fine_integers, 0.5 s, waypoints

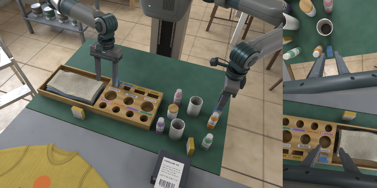R 655 -68 873, 20 0 -98, 3 -100 0, 66. L 583 434 867, 0 0 -100, -100 -3 0, 34. Camera 1239 329 1579, -61 -24 -76, -38 92 2
65467,-6844,87296,-31233,-475,-3193,6627,58296,43406,86714,22564,-21849,20,3359

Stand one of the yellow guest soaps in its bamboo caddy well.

81541,-13180,84620,-31247,-70,-3326,6627,58286,43416,86710,22560,-21849,17,3359
